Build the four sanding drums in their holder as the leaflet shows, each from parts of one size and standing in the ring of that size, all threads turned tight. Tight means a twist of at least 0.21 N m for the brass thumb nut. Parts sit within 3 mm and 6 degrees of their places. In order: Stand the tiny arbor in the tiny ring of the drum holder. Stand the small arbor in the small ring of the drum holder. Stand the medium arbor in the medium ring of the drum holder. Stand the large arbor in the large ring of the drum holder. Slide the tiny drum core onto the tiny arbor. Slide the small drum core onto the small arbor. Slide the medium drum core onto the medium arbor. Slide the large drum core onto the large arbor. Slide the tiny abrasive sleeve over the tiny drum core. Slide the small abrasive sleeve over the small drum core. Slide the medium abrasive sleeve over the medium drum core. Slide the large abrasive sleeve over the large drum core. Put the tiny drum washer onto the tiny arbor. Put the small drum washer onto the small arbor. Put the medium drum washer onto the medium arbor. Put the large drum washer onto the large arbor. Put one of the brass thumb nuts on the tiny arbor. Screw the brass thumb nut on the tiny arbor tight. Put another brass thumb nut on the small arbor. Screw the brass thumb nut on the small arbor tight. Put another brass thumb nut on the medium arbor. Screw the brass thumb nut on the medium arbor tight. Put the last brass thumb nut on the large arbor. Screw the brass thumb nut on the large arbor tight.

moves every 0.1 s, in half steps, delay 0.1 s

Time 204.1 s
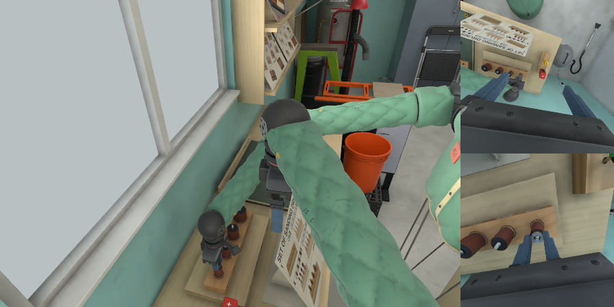C536 R473735398500600500469500405024e558647487 L519625360500600500474500403110e563600246

R503504503
hold
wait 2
R503496501500500500514
hold
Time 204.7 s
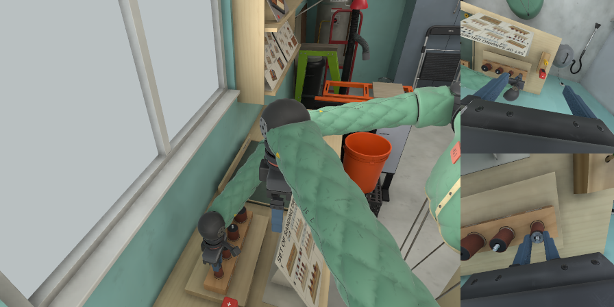C536 R473736398500600500468500405024e559648487 L519625360500600500474500403110e563600246

hold
hold
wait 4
R503490501
R503482501
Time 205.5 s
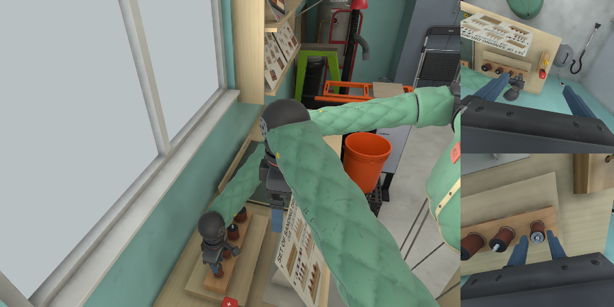C536 R473736398500600500468500405038e559648487 L519625360500600500474500403110e563600246

R503472503
R505466507
R512466523
R523470547500500500514
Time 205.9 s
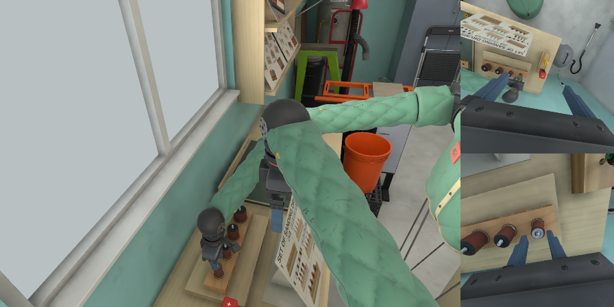C536 R473731398500600500468500405038e558645489 L519625360500600500474500403110e563600246

R534476573
R541484589
R544490596
R545494598e532494578
